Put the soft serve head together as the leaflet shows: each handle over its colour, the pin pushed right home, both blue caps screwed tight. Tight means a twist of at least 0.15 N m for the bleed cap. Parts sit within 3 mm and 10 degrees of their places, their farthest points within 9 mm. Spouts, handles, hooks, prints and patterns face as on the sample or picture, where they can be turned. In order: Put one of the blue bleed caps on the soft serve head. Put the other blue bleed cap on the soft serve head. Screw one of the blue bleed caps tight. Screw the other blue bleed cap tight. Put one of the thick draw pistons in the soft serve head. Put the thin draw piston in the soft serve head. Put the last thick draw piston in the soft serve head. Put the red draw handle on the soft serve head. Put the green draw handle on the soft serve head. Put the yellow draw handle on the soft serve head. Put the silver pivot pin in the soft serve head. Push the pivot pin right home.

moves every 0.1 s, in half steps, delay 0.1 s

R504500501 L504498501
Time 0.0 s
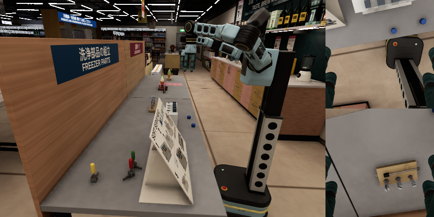C521 R547551636500600500474500403112t519434631i519566631m481566631r481434631e617507667 L540539525500600500526500597112t519566631i519434631m481434631r481566631e596498474

B503500504
B510500515
B520500530
B530500545
B539500557
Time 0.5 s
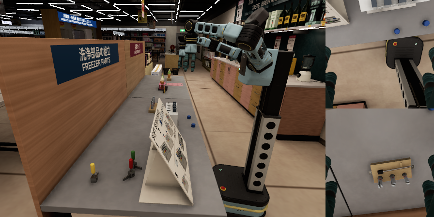C521 R539550630500600500480500402112t519434631i519566631m481566631r481434631e608507665 L538539519500600500520500598112t519566631i519434631m481434631r481566631e596498472

B545500566
B548501571
B550501574
B549501573
B546501569
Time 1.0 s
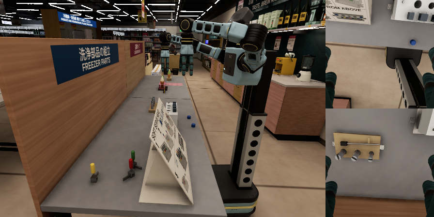C521 R502551599500600500505500400112t519434631i519566631m481566631r481434631e564507652 L529539491500600500494500600112t519566631i519434631m481434631r481566631e598498460

B541501561
B534500550
R506496502 L506498502 B525500537
B515500522
hold
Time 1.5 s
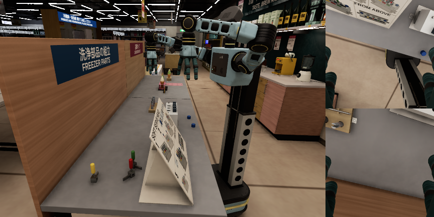C521 R481551570500600500524500403112t519434631i519566631m481566631r481434631e529507632 L528540468500600500476500597112t519566631i519434631m481434631r481566631e603498451

hold
hold
hold
hold
hold
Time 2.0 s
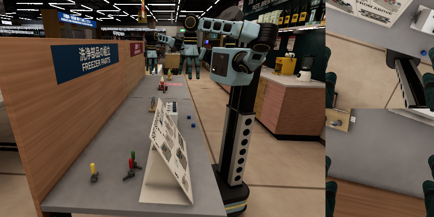C521 R481550569500600500524500403112t519434631i519566631m481566631r481434631e527507630 L530539469500600500475500597112t519566631i519434631m481434631r481566631e603498451

hold
hold
hold
hold
hold
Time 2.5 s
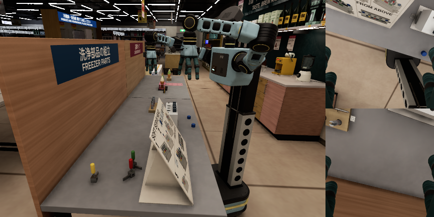C521 R481550569500600500524500403112t519434631i519566631m481566631r481434631e527507630 L529539468500600500475500597112t519566631i519434631m481434631r481566631e603498451

hold
R520516503500494500500t500508500i500492500m500492500r500508500
R542536507500488500500t500512500i500488500m500488500r500512500
R571564508500478500500t500511500i500489500m500489500r500511500
R591584511500470500500t500511499i500490499m500490499r500510499
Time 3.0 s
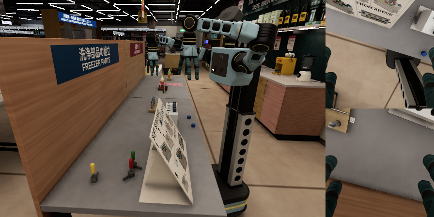C521 R484554569500600500528500404097t519444631i519557632m481557632r481443632e527508632 L529539468500600500475500597112t519566631i519434631m481434631r481566631e603498451

R606598512500464500500t500511500i500489500m500489500r500511500
R612604513499462497500t500511500i500489500m500489500r500511500
R615608511499460497500t500512500i500488500m500488500r500512500
R617608510499460497500t500512500i500489500m500489500r500511500
R617608510501460498500t500512500i500489500m500489500r500511500
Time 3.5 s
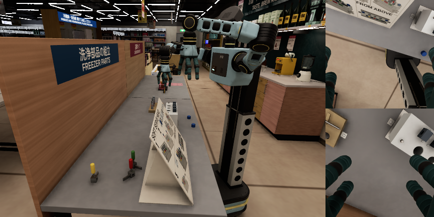C521 R506575571499600500552500415065t519461631i519542631m481542631r481458631e528515644 L529539468500600500475500597112t519566631i519434631m481434631r481566631e603498451

R617608510501460498500t500512500i500488500m500488500r500512500
R617608510501460498500t500505500i500488500m500488500r500512500e496538505
R615608511499460497500t500505500i500495500m500495500r500505500e495536496
R615608511499460497500t500504500i500494500m500494500r500506500
R615608511499460497500t500507499i500491498m500491498r500509498
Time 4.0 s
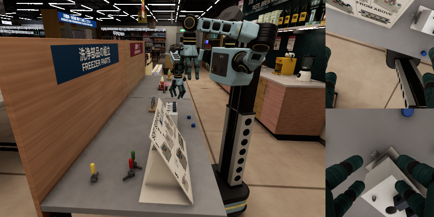C521 R530598573499600500574501433038t519474631i519528632m481528632r481472632e527523647 L529539468500600500475500597112t519566631i519434631m481434631r481566631e603498451

R613606511498460499500t500501500i500497500m500497500r500503500
R607604511500462500500i500499500m500499500r500501500
R584594509500470500500
R557580506500480500500
R530552504498488499500
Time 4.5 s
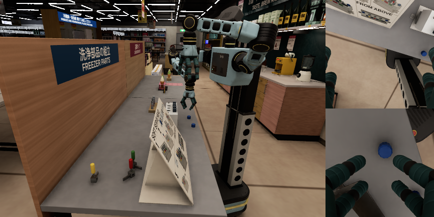C521 R551620575499600500589501455031t519476631i519523631m481523631r481477631e525534641 L529539468500600500475500597112t519566631i519434631m481434631r481566631e603498451

R514526503
hold
R501502503500500500500
hold
hold
R501512503t500505500i500495500m500495500r500505500
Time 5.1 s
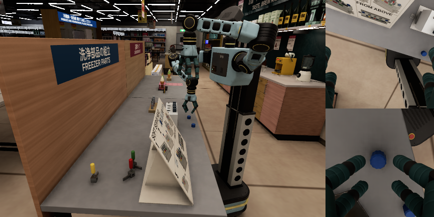C521 R553625575500600500591500458032t519476631i519523631m481523631r481477631e525539639 L529539468500600500475500597112t519566631i519434631m481434631r481566631e603498451

R499526502e499508491
R499540504t500505500i500495500m500495500r500505500
R499546504t500504499i500495499m500495499r500505499
R499544504t500510497i500486495m500486495r500514495
R501536503t500504499i500495499m500495499r500505499
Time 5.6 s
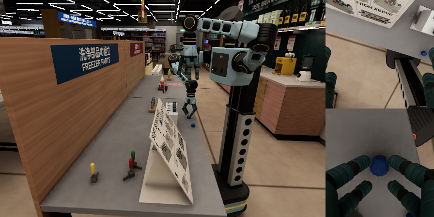C521 R553632576500600500591500458018t519482631i519517631m481517631r481483631e525541638 L529539468500600500475500597112t519566631i519434631m481434631r481566631e603498451

R501522503500500500500t500499501i500502501m500502501r500498501
R501510503
hold
hold
hold
hold
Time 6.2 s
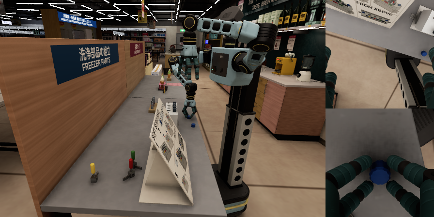C521 R553636576500600500591500458017t519483631i519516631m481516631r481484631e526544637 L529539468500600500475500597112t519566631i519434631m481434631r481566631e603498451

hold
R503498503
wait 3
R499502502t500505500i500496500m500496500r500504500
R500504500
Rt500505500i500495500m500495500r500505500
R502502501t500505500i500495500m500495500r500505500
Rt500505500i500495500m500495500r500505500
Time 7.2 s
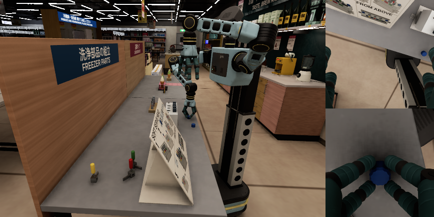C521 R553636576500600500591500458009t519488631i519513631m481513631r481487631e526544637 L529539468500600500475500597112t519566631i519434631m481434631r481566631e603498451

Rt500505500i500495500m500495500r500505500
Rt500505500i500495500m500495500r500505500
Ri500498500m500495500r500501500
Rt500511494i500484491m500484491r500516491
Rt500521487i500469479m500469479r500531479
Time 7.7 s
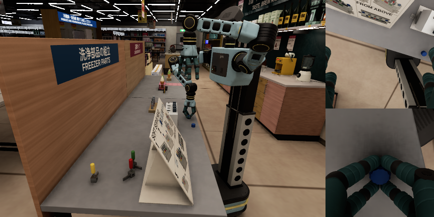C521 R553636576500600500591500458000t519494632i519508632m481508632r481492632e526544637 L529539468500600500475500597112t519566631i519434631m481434631r481566631e603498451

Rt500529478i500459465m500460465r500541465
Rt500528480m500462467r500539467
Ri500460467
Rr500538468
hold
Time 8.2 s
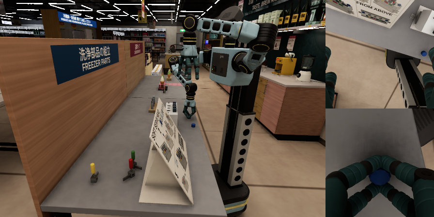C521 R553636576500600500591500458000t519497629i519506630m481504630r481495630e526544637 L529539468500600500475500597112t519566631i519434631m481434631r481566631e603498451

hold
R495470502500506500500
R483438505500510500500
R461398507500520500500e500436542
R440374508500528500500e505420553
R423356508500536500500e510414557
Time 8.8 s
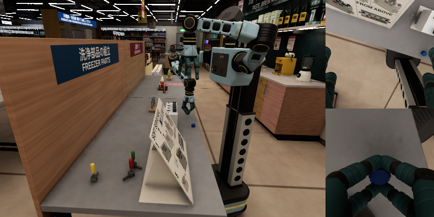C521 R549625576500600500587500451000t519497629i519506630m481504630r481495630e526539641 L529539468500600500475500597112t519566631i519434631m481434631r481566631e603498451

R413352505500540500500e516420550 Le497496501
R403356491500540500500e513430530
R394370475500540500500e505442504
R386404444500540500500e489462460
R384444420500538500500e478484426
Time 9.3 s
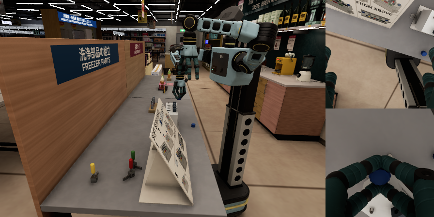C521 R529597575500600500571500429000t519497629i519506630m481504630r481495630e528523649 L529539468500600500475500597112t519566631i519434631m481434631r481566631e603498451

R407494422500530500500e476504419
R436528441499522502500
R467534467
hold
R498508499
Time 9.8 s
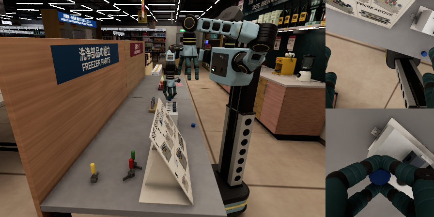C521 R513596562500600501557500418000t519497629i519506630m481504630r481495630e524523636 L529539468500600500475500597112t519566631i519434631m481434631r481566631e603498451

hold
hold
hold
R499502502
R497506501
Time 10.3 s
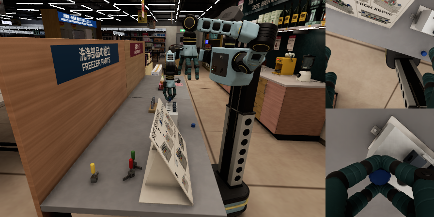C521 R513597562500600500557500418000t519497629i519506630m481504630r481495630e524524635 L529539468500600500475500597112t519566631i519434631m481434631r481566631e603498451

R497508501500502500500
R497510501
R499510502
R502510501
R504508501
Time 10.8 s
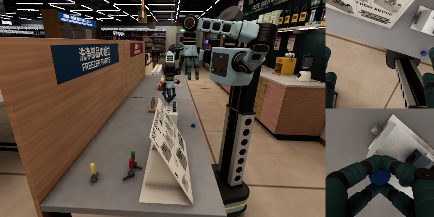C521 R512599562500600500556500417000t519497629i519506630m481504630r481495630e524525635 L529539468500600500475500597112t519566631i519434631m481434631r481566631e603498451

R504508501
R501506503
hold
hold
hold
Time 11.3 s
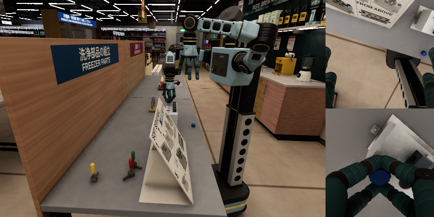C521 R512600561500600500556500417000t519497629i519506630m481504630r481495630e524525635 L529539468500600500475500597112t519566631i519434631m481434631r481566631e603498451

hold
R501502503500496500500t499524483i500462470m500464471r500536471
R501500503500494500500t499512492i500477485m500479486r500522486
R501498503500494500500t499495499i500499497m500500498r500500498
R501496503t499488502i500509501m500511501r500490501
R499488502
R502478501t500492502i500508502r500492502
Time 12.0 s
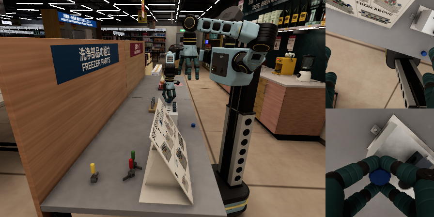C521 R512600561500600500558500419000t519492629i519508629m481507630r481493629e524525635 L529539468500600500475500597112t519566631i519434631m481434631r481566631e603498451

R502472501i500506501
R504470501t500499500i500502500
R501478503
hold
R501496503
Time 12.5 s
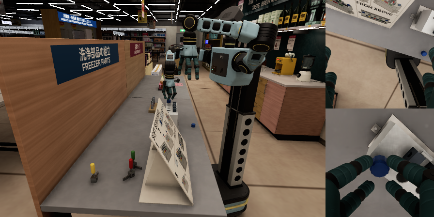C521 R512595561500600500558500419015t518484631i519516631m481515631r481485631e524523635 L529539468500600500475500597112t519566631i519434631m481434631r481566631e603498451

hold
hold
R502494501500480500500t500495500i500504500m500505500r500495500 L510520520500494500500t500488500i500512500m500512500r500488500
R501492503500456500500 L517544542500486500500
R501490503500422500500i500504500 L528576570500474500500t500489500i500511500m500511500r500489500
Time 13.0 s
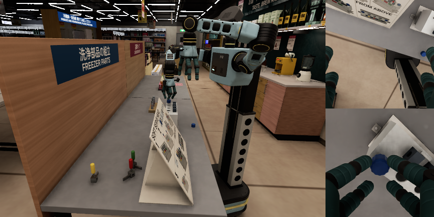C521 R512594561500600500563500422019t518482631i519517631m481518631r481483631e524523635 L530541470500600500474500596104t519559632i519440632m481440632r481560632e603498451

R503492503500398500500t500499500 L535598591500464500500t500489499i500510499m500510499r500489499
R503492503500380500500 L541614604500458500500t500489500i500511500m500511500r500489500e489528490
R501494503498374499500 L543620611500454500500t500489500i500511500m500511500r500489500
R501494503498370499500 L545624612502452501500t500488500i500512500m500512500r500488500
R501496503499370502500e500500500 L544624614502452501500t500488500i500511500m500511500r500489500
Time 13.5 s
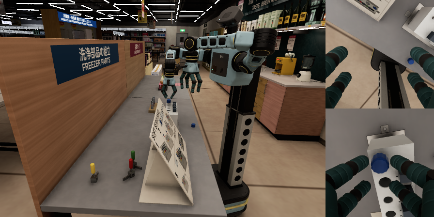C521 R512593561500600500599500488024t518480631i519520631m481520631r481480631e524523636 L536563489500600499449501586070t519542631i519456631m481456631r481544631e602502449

R501494503499368502500 L544624614502452501500t500488500i500511500m500511500r500489500
R501494503499368502500 L545624612502452501500t500488500i500512500m500512500r500488500
R502494501500368500500 L545624612502452501500t500495500i500512500m500512500r500488500e411504547
R504496501500368500500 L545624612502454501500t500495500i500505500m500505500r500495500
R504496501500368500500 L545624612502454501500t500499500i500502500m500502500r500498500
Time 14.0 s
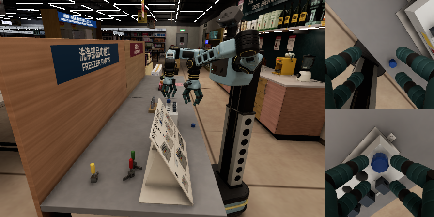C521 R512592561500600500567500574024t518480631i519520631m481520631r481480631e524524636 L545589512500600499422501563038t519527631i519472631m481472631r481528631e589504454

R503496503500368500500e500498500 L545626612502454501500t500494499i500507498m500507498r500493498
R501498503500370500500 L545626612504452501500t500499500i500502500m500502500r500498500
R501500503499370502500 L543624607504454501500t500495499i500508498m500508498r500492498
R502502501499370502500 L536612585504464501500t500501500i500500501m500500501r500501500
R502504501500368500500 L525594560501474503500i500499500m500499500
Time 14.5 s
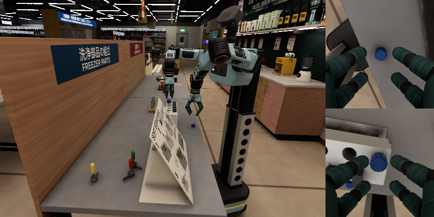C521 R512592562500600500479500598024t518480631i519520631m481520631r481480631e524524636 L553615534501600499406501534027t519522631i519478630m481478630r481522630e565512472

R504504499500368500500 L514562533501486503500
R504504499500368500500
R503504499500368500500e500500500
R503504499500368500500
R502502501500368500500
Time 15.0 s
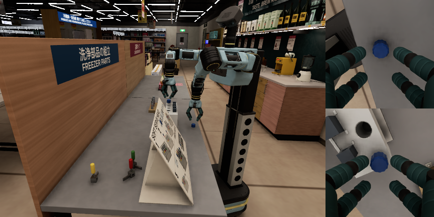C521 R512593562500600500408500539024t518480631i519520631m481520631r481480631e524525636 L555625540500600500403500526031t519524631i519476631m481476631r481524631e559522481

R502502501500370500500
R502504501500370500500
R502504501500370500500
R502506501500370500500
R502510501500376500500
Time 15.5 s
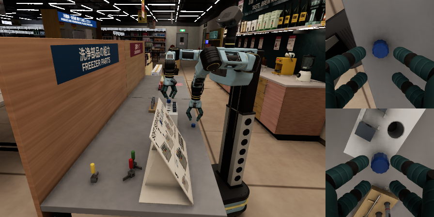C521 R512594562500600500415500448024t518480631i519520631m481520631r481480631e524526636 L555625540500600500403500526031t519524631i519476631m481476631r481524631e559522481

R502528501500406500500
R503542499500442500500e498516493
R503538499e498512493
hold
hold
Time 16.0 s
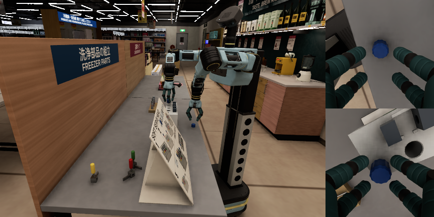C521 R512600562500600500452500412024t518480631i519520631m481520631r481480631e524529636 L555625540500600500403500526031t519524631i519476631m481476631r481524631e559522481

hold
R504500501
hold
hold
hold
R503498499 L504500499
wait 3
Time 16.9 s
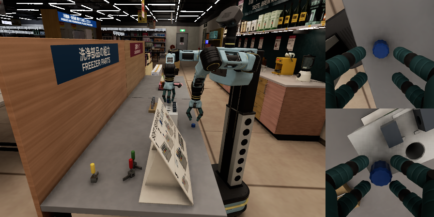C521 R512600562500600500452500412024t518480631i519520631m481520631r481480631e524529636 L556625540500600500403500526031t519524631i519476631m481476631r481524631e559522481

L502498501
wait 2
L500514500t500496500i500504500m500504500r500496500
L501528498e498528499
Re499502497 L499544497t500496500i500504500m500504500e501550492
Re500502500 L499548497t500496500i500504500m500504500r500496500e505562485
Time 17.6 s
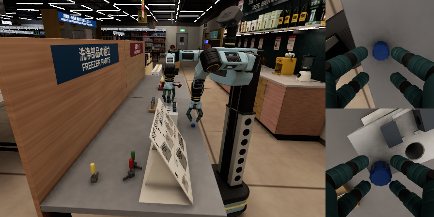C521 R512600562500600500452500412024t518480631i519520631m481520631r481480631e524529635 L555628540500600500403500526025t519520631i519479631m481479631r481521631e558524481

L499544497t500499500i500501500m500501500r500499500e507560486
L499536497t500495499i500509498m500509498r500491498e508550488
L501522498t500499500i500502500m500502500r500498500e504526495
Lt500494499i500508498m500508498r500492498e503516499
Lt500501501i500498501m500498501r500502501
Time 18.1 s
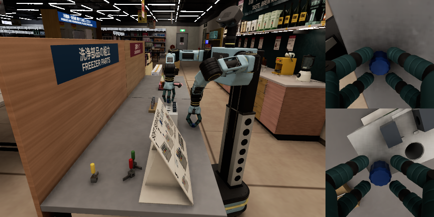C521 R512600562500600500452500412024t518480631i519520631m481520631r481480631e524529635 L555636539500600500403500526015t519516630i519485630m481485630r481516630e560535479

L502500501
hold
hold
L500502500500498500500t500495500i500504501m500504501r500496501
Li500504500m500504500
Lt500494500i500505500m500505500
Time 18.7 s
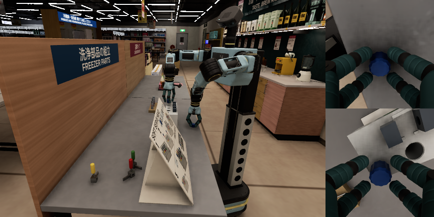C521 R512600562500600500452500412024t518480631i519520631m481520631r481480631e524529635 L555636539500600500403500526016t519516631i519484631m481484631r481517631e560535478

L502500501502500501500t500495500i500505500m500505500r500495500
Lt500495500i500505500m500505500r500494500
Lt500494500i500505500m500505500r500494500
L503500499i500505500m500505500r500494500
Lt500499499i500502499m500502499r500498499
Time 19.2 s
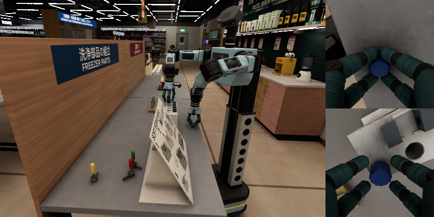C521 R512600562500600500452500412024t518480631i519520631m481520631r481480631e524529635 L555636539500600501403500525000t519507631i519491631m481491631r481509632e560536478

Lt500489493i500518490m500518490r500482490
Lt500479486i500531478m500531478r500468478
Li500531479m500530479
Lt500480488m500529480
Li500531479m500529480r500470479
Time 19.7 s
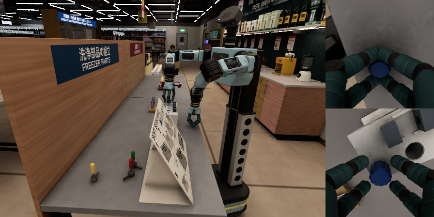C521 R512600562500600500452500412024t518480631i519520631m481520631r481480631e524529635 L555637539500600501403500525000t519504629i519494630m481495629r481505630e560536478

Li500531478m500530479r500470478
Lt499479487i500532477m500531478r500469477
hold
L500486500500494500500t499478486i500533475m500532476r500467475
L495462496500482500500i500534474m500533475r500467474
